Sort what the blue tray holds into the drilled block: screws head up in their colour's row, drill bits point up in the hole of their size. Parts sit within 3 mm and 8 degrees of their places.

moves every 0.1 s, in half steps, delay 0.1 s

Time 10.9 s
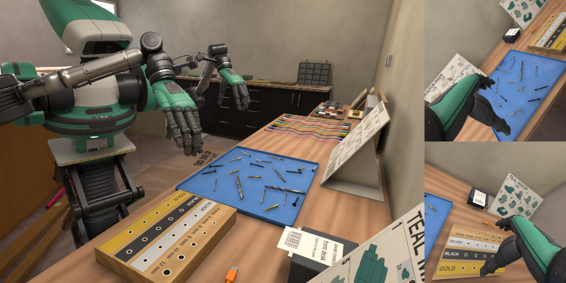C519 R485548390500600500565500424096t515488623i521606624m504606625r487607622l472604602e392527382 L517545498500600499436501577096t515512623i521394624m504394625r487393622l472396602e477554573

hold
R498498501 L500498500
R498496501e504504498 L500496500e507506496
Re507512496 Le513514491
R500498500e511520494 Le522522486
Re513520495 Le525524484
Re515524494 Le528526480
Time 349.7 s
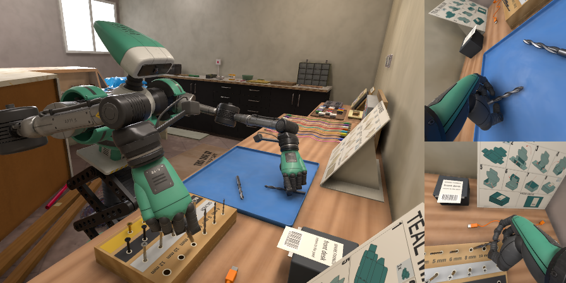C519 R489573348509592538553528420000t519535607i521553608m507545563r490543556l478542551e396543384 L565605438514599497512502599010t517471606i518435608m507456574r490460566l479461559e518564532

hold
R503502501
R502504504
R501508506e497494499
R502510508
R503512510
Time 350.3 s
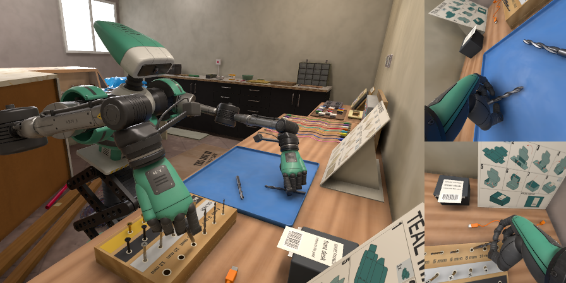C519 R489574349509592538553528420000t519535607i521553608m507545563r490543556l478542551e396543384 L565605438514599497512502599010t517471606i518435608m507456574r490460566l479461559e518564532

R502516508
R502514504
R503512501
R503510501
R502510499
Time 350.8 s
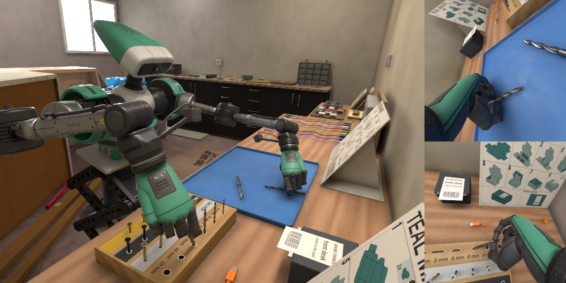C519 R490577351509592538553527420000t519535607i521553608m507545563r490543556l478542551e395543384 L565605438514599497512502599010t517471606i517435608m507456574r490460566l479461559e518564532

R502508499
R502508499
R502506499 Li499494503
R502506499
R502506499
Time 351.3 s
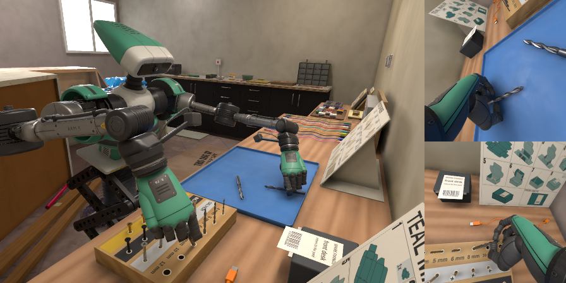C519 R490578351509592538553528420000t519535607i521553608m507545563r490543556l478542551e394544384 L565605438514599497512502599010t517471606i517435608m507456574r490460566l479461559e518564532

R503506501499500503500
R503502505493500504500
R506498513485500505500
R508494521475500508500
R512492528466500512500
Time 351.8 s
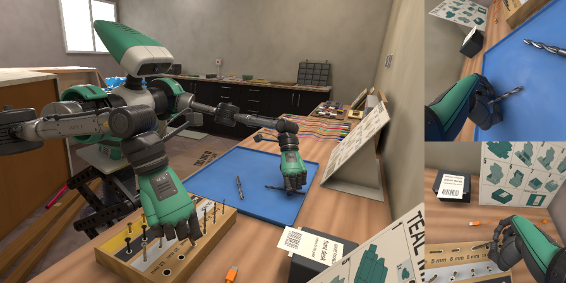C519 R490578352508594533553525419000t519535606i521553608m507545563r490543556l478542551e394544384 L565605438514599497512502599010t517471606i518435608m507456574r490460566l479461559e518564532

R515492535461500515500t502507497i499493497
R517494539458500514500
R514498538460500513500 Li499495503
R512502534466500512500e519486502
R511504526476500510500t501507496i501494497
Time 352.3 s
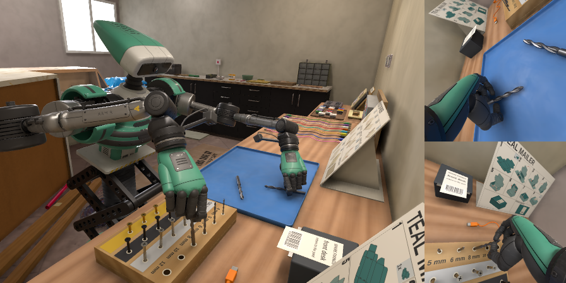C519 R492576359498600502551503414000t520535607i519553608m507545563r490543556l478542551e396541384 L565605439514599497512502599010t517471606i517434608m507456574r490460566l479461559e518564532

R508504516485500505500
R504502507492500502500
hold
hold
hold
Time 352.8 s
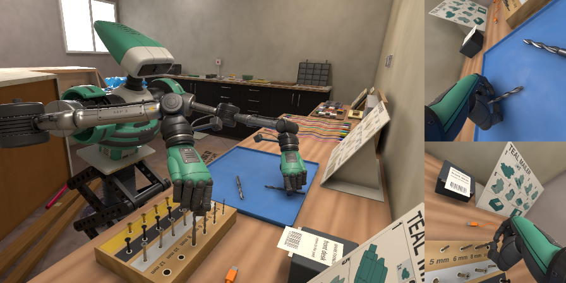C519 R493576362493599489551494414000t520535606i519553608m507545563r490543556l478542551e398540385 L565605438514599497512501599010t517471606i518435607m507456574r490460566l479461559e518564532

R502506499 L500508500t500498500i499500502
R502512499t500506497 L500504500t500495500i500504501
R502520499
R500524500i501495496 Li501505500
R500522500 Li501505500
